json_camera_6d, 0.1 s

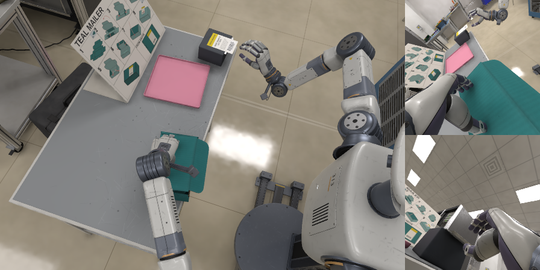R 168 -347 1212, -80 -52 30, -2 -48 -88, 32, tips 15 23 124, 21 70 125, 4 71 125, -12 71 122, -28 73 109. L -105 79 962, -8 44 89, -19 87 -45, 86, tips 15 4 124, 21 -97 125, 4 -97 126, -12 -98 121, -28 -98 106. Base. Camera 994, 7 -44 -89
{"right": {"position": [0.168, -0.347, 1.212], "rotation": [-0.597, 0.711, -0.372, -0.023, -0.479, -0.878], "gripper": 0.032, "thumb": [0.015, 0.023, 0.124], "index": [0.021, 0.070, 0.125], "middle": [0.004, 0.071, 0.125], "ring": [-0.012, 0.071, 0.122], "little": [-0.028, 0.073, 0.109]}, "left": {"position": [-0.105, 0.079, 0.962], "rotation": [0.979, 0.204, -0.018, -0.191, 0.873, -0.448], "gripper": 0.086, "thumb": [0.015, 0.004, 0.124], "index": [0.021, -0.097, 0.125], "middle": [0.004, -0.097, 0.126], "ring": [-0.012, -0.098, 0.121], "little": [-0.028, -0.098, 0.106]}, "base": [0.000, 0.000, 0.000]}

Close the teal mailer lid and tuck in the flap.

{"right": {"position": [0.148, -0.310, 1.189], "rotation": [-0.593, 0.714, -0.372, -0.027, -0.480, -0.877], "gripper": 0.033, "thumb": [0.015, 0.024, 0.125], "index": [0.021, 0.070, 0.125], "middle": [0.004, 0.071, 0.125], "ring": [-0.012, 0.071, 0.122], "little": [-0.028, 0.073, 0.109]}, "left": {"position": [-0.099, 0.080, 0.962], "rotation": [0.993, 0.107, 0.040, -0.076, 0.878, -0.473], "gripper": 0.086, "thumb": [0.015, 0.004, 0.124], "index": [0.021, -0.098, 0.125], "middle": [0.004, -0.097, 0.126], "ring": [-0.012, -0.098, 0.121], "little": [-0.028, -0.097, 0.105]}, "base": [0.000, 0.000, 0.000]}
